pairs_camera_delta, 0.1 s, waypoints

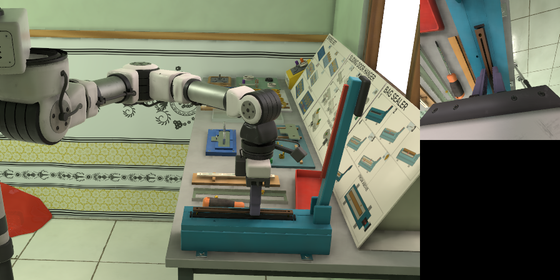R 96 143 1075, -2 94 35, -3 35 -94, 13. Base. Camera 1423, 1 -93 -36

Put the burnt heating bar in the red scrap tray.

position x=+2 y=-14 z=+4 rotation rx=-0.1 ry=+0.7 rz=+0.1 grip=-4 | base forward=+0 left=+0 turn_left=+0.0
